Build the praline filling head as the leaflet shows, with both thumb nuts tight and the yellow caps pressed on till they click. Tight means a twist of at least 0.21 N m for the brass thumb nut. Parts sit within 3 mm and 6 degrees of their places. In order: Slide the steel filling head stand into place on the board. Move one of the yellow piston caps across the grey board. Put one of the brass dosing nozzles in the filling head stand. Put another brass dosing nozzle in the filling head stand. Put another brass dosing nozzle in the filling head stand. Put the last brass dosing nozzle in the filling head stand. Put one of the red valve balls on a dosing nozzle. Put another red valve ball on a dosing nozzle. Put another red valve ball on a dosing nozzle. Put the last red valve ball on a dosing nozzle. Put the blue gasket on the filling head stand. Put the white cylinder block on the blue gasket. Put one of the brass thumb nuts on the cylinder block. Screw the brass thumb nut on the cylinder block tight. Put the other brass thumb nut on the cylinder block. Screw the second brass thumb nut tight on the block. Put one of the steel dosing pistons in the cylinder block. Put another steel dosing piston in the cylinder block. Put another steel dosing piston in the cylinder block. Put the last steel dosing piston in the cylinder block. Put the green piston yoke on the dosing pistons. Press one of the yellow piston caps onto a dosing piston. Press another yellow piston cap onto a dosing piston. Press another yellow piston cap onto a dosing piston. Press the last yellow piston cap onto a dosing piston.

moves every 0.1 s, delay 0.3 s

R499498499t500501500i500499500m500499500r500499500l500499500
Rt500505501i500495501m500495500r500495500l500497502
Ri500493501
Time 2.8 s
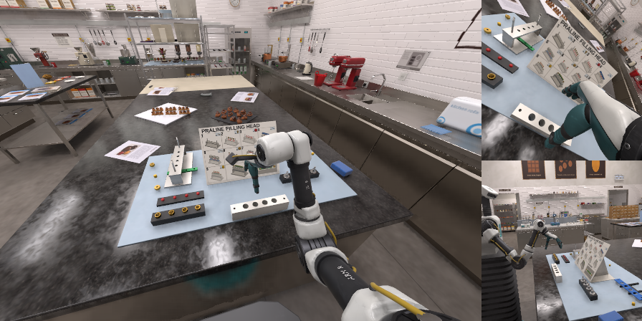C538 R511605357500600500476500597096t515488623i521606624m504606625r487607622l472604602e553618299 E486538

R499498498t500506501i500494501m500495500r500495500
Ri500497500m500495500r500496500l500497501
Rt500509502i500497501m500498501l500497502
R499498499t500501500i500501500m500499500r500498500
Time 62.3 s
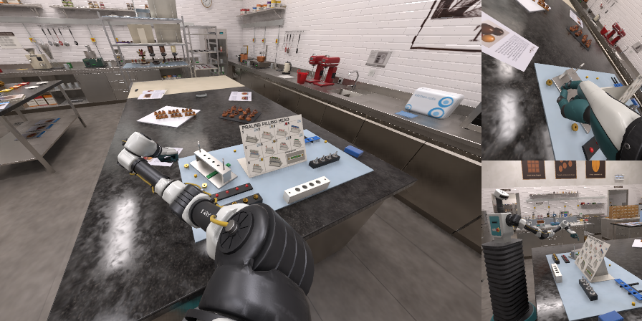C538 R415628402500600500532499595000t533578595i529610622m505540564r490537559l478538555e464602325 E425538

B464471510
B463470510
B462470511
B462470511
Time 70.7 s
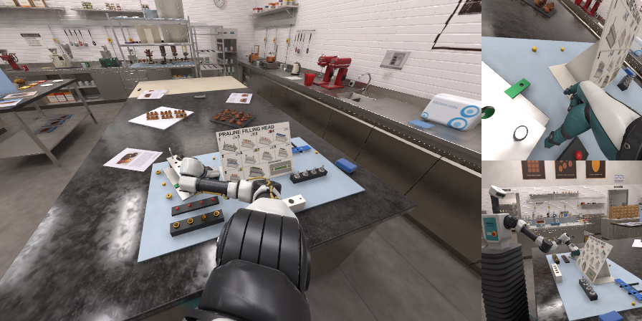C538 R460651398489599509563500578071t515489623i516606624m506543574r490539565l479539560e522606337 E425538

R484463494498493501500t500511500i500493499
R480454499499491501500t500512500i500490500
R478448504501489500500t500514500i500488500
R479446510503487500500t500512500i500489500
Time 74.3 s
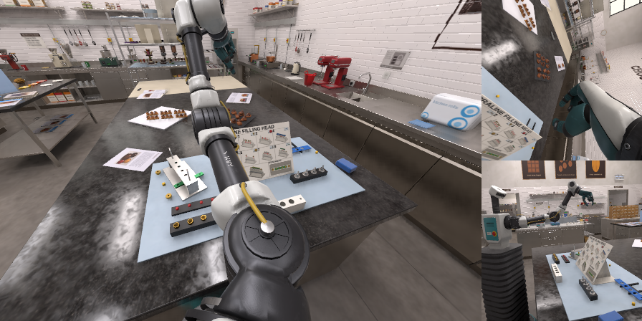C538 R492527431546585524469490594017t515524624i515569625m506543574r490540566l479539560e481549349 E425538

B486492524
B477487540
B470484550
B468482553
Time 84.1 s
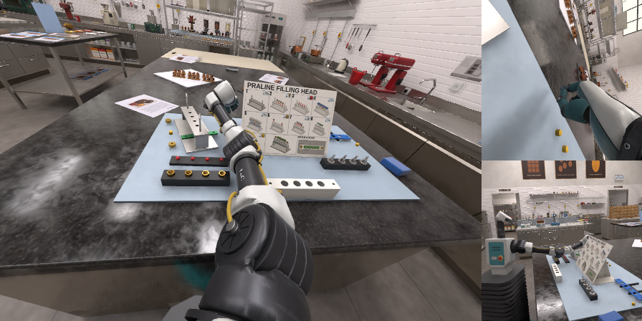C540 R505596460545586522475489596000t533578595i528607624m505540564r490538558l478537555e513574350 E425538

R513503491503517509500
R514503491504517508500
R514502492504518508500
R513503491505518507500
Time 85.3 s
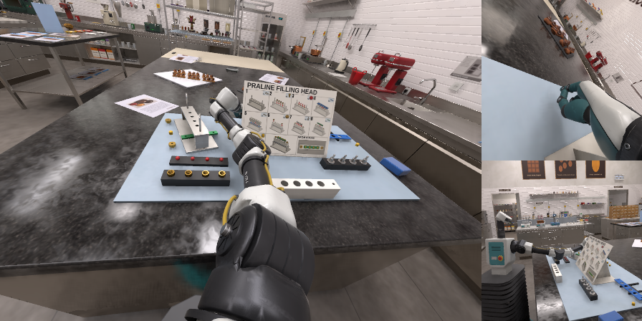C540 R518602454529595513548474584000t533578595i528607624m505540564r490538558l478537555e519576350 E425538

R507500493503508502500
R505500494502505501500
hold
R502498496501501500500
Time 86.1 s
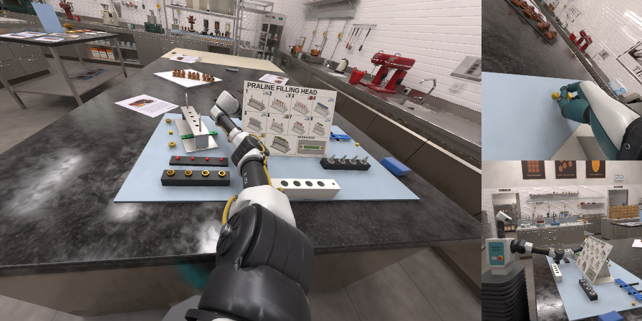C540 R522604452526595515566471570000t533578595i528607624m505540564r490538558l478537555e519577350 E425538

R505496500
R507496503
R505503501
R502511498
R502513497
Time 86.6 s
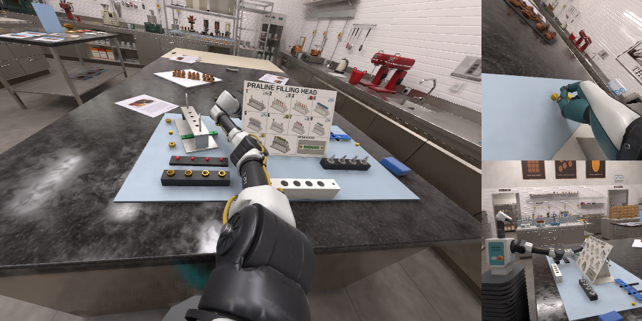C540 R523603453526595515566471570000t533578595i528607624m505540564r490538558l478537555e516577350 E425538

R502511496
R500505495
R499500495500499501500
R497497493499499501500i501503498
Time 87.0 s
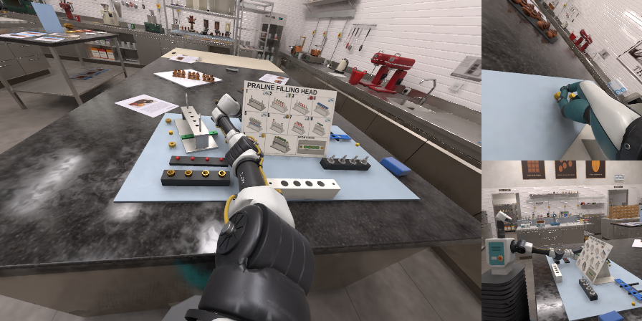C540 R524609454526595515566471570000t533578595i528607624m505540564r490538558l478537555e515579349 E425538

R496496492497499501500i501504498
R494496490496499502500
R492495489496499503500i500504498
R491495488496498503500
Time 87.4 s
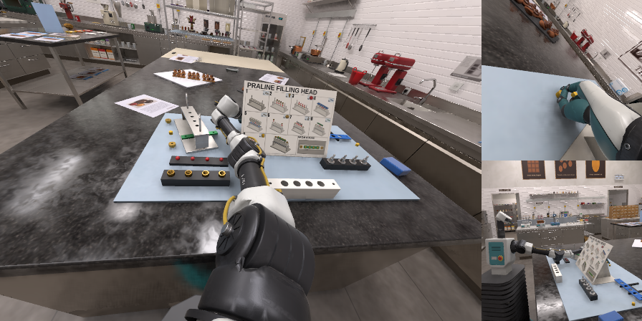C540 R522609452526596513565473571000t533578595i529606624m505540564r490538558l478537555e516579349 E425538

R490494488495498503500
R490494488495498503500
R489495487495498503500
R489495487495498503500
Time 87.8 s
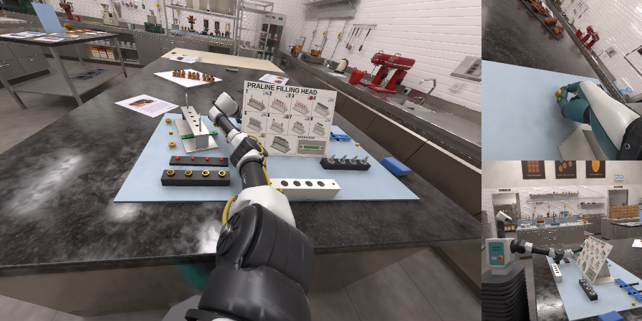C540 R519608450522597509564479573000t533578595i528606624m505540564r490538558l478537555e518578349 E425538

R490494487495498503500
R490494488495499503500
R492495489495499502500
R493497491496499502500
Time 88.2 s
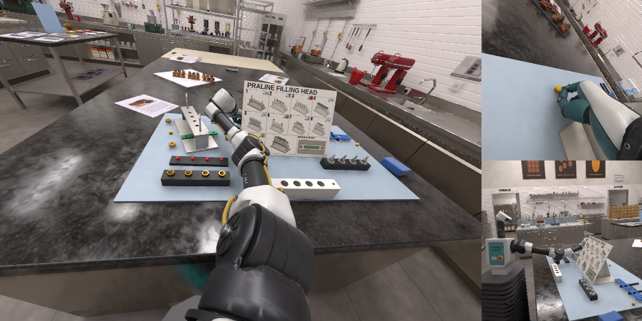C540 R513607446518598503563486576000t533578595i528606624m505540564r490538558l478537555e519577350 E425538

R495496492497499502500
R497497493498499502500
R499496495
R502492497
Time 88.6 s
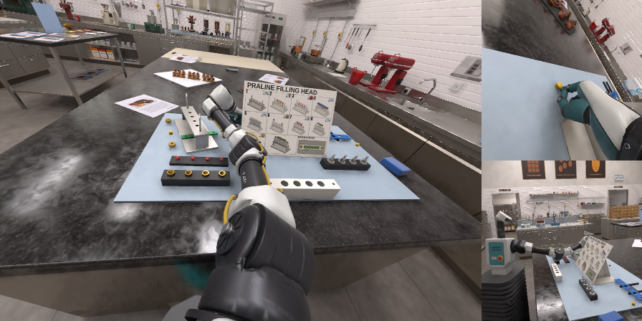C540 R509606443515599497562493578000t533578595i528606624m505540564r490538558l478537555e517577350 E425538

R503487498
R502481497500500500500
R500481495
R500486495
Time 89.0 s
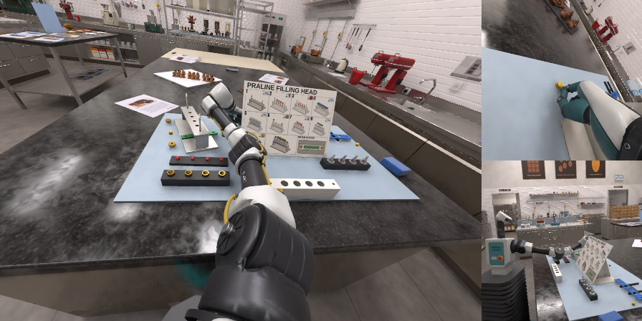C540 R509604442514599496562495579000t533578595i528606624m505540564r490538558l478537555e517576350 E425538

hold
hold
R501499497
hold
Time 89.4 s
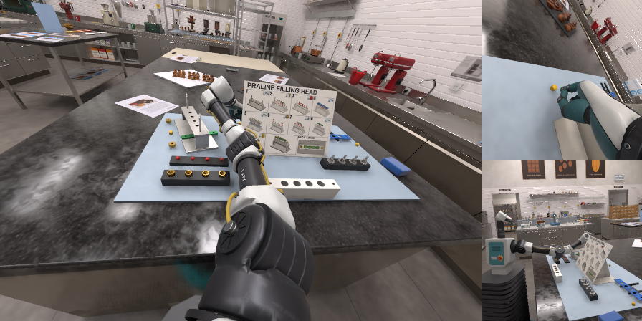C540 R509598442514599495562495579000t533578595i528606624m505540564r490538558l478537555e515574351 E425538

hold
Rt500498502i500504498
Rt499485516i497503499m500500502r500500501
Rt493453531i492501500m500501505r500500502l501501500
Rt488427527i491500500m501502507r500501505l501501502
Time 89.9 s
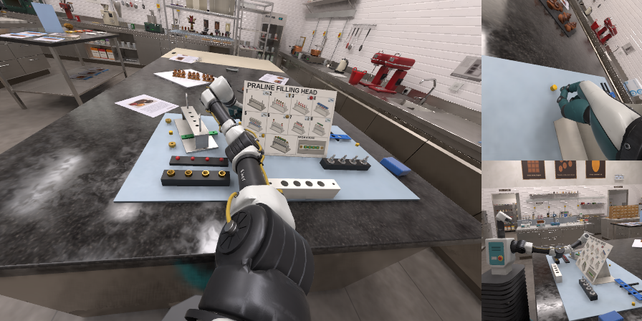C540 R509598442514599495562495579000t533578595i528606624m505540564r490538558l478537555e514574350 E425538

Rt486430511i492498500m501501506
Rt489455498i495498500m500502505l501500502
Rt493479496m500502504
Rt497492498r500501501l500500501
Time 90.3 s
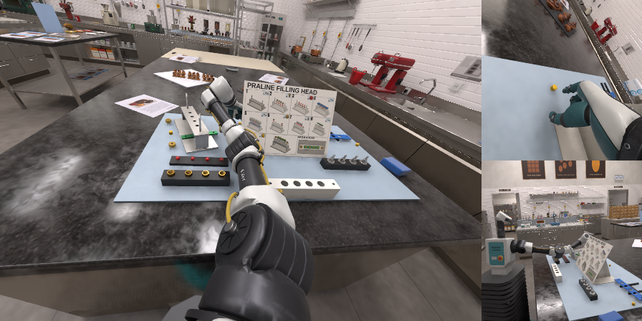C540 R509598442514599495562495579039t524520628i519607624m506542570r490538562l479538556e514574350 E425538

Rt499497499r500501501l500501501
Rt500503501i500499500r500501502l500501502
R502494498501501501500t500511501i500489500r500501502
R503490499503503502500t500515501
R504488501506506503500i499493499
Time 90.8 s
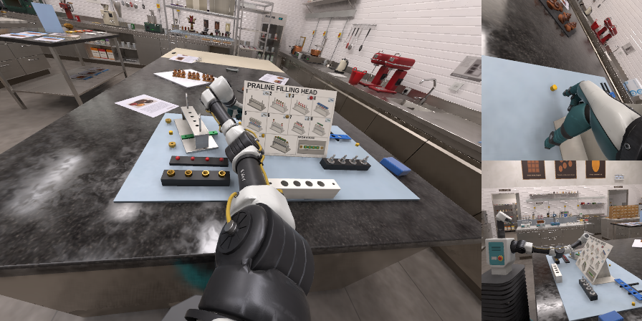C540 R509598442514599495562495579069t515488623i516601625m506544575r490539564l479538558e514574350 E425538

R505489503508509504500t499510499i499491499
R505491505510511505500t500512500i500488500
R505494507511512506500t500513500i500488500
R506495507511512506500t500512500i500488500
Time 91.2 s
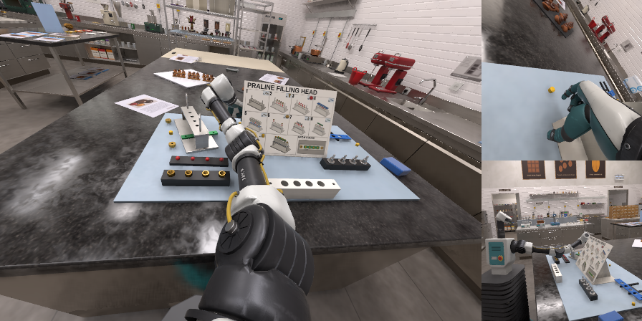C540 R509595443511599500566493575048t515504624i515589625m506544575r490540566l479539560e514573351 E425538

R506496507511512507500t500509500i500495500
R506497507512512507500t500507500i500495500
R507498507512512507500t501502499i501493499m500500499
R507499507512512507500t500499500i500499500
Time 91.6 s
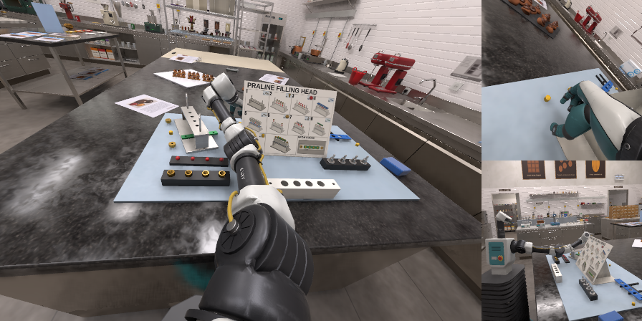C540 R511593448504599513578489561025t515519624i515574625m506544575r490540566l479539560e513573351 E425538

R506499507512512507500t501507499i501493499
R506501506512511507500t499499500i499501500
R506502505512510507500t500506499i500494499
R506503504510509506500t499499501i499502501m500500501
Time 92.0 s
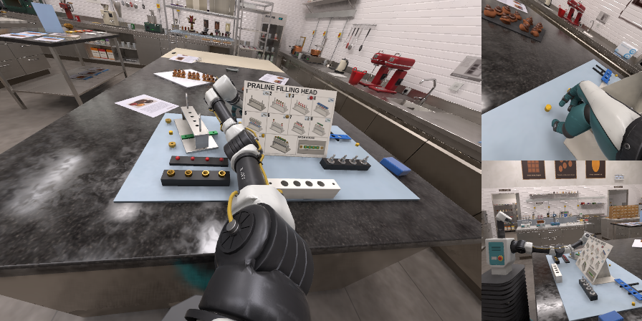C540 R512593452498596529588488545020t515522624i516569625m506544574r490540566l479539560e513573351 E425538

R505504503508508505500
R503506501506505504500
R503507500504503502500i500501500
R503504498502502501500
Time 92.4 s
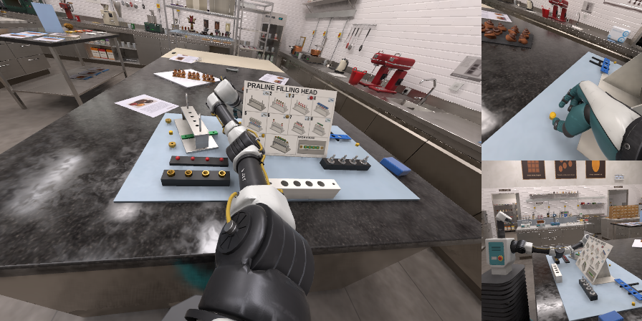C540 R514595456495590543595491531015t515526624i515567625m506544574r490540566l479539560e513574350 E425538

hold
hold
R502499496
hold
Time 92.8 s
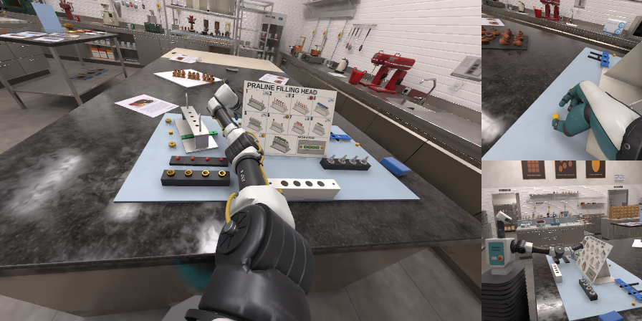C540 R515597458494588548596492527017t515524625i515569626m506544575r490540566l479539560e514575350 E425538

hold
hold
hold
R501502497
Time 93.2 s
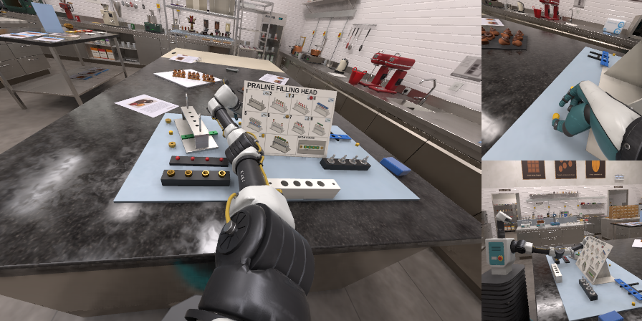C540 R515598458494588548596492526017t515524625i515569626m506544575r490540566l479539560e514576350 E425538

R501507498
R501511499
R501511499
R501509499
R501506498
R501503497
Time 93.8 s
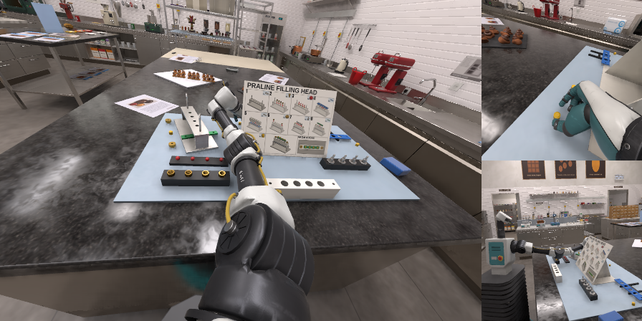C540 R515601458494588548596492526017t515524625i515569626m506544575r490540566l479539560e512577350 E425538

R501501497
R502500497
hold
hold
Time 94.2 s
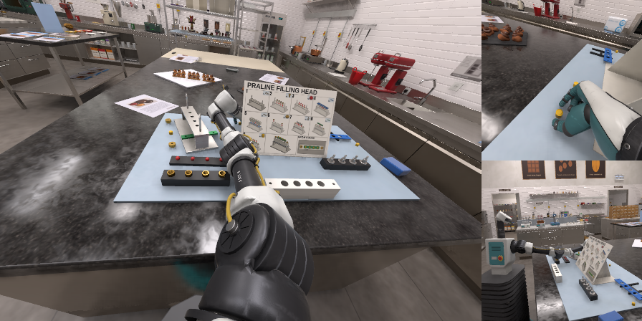C540 R515604459494588548596492526017t515524625i515569626m506544575r490540566l479539560e510577350 E425538

Rt500507500i500494500
hold
Ri500494500
Rt500507499i501494500
